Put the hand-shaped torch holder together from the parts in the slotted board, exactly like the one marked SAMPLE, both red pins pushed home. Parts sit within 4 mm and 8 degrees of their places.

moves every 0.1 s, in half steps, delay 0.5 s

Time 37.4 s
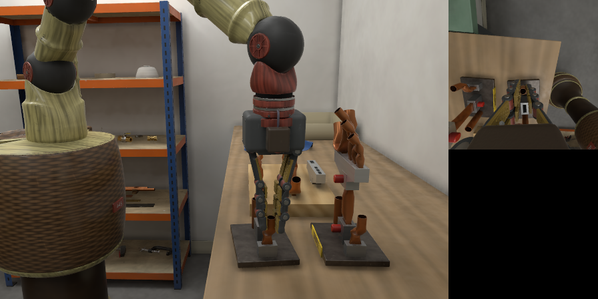C512 R523562391500600506400500494012e453440446

hold
hold
R499470501499500499510
R500446508
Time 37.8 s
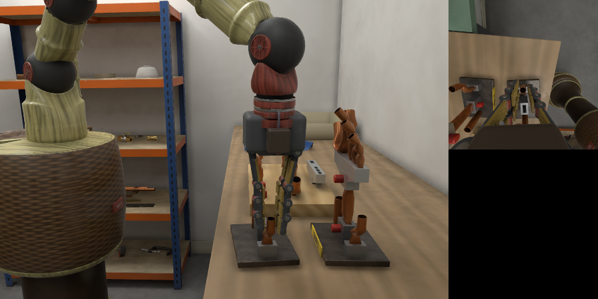C512 R523562391500600506400500494020e454441446

R507436544
R516448583
R525464611499502501500
R528478626499504501500
R528486628500504500500
R528484626500504500500
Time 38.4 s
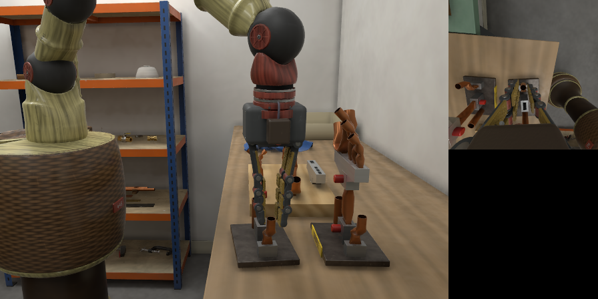C512 R524557391500600506400501494020e452437447

R527482627500504500500
R527484630499504499500
R527484630499504499500
R527484627500504500500
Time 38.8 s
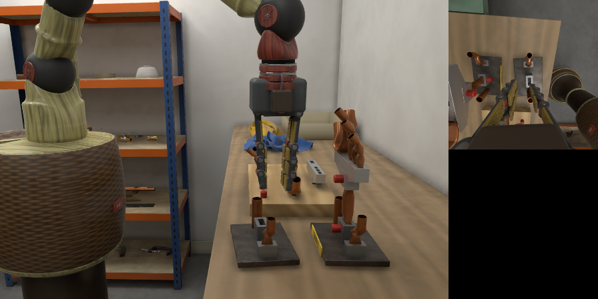C512 R528549412500600504400500496030e452428460

R528484626500504500500
R527486627500504500500
R527486627500504500500
R528484626500504500500
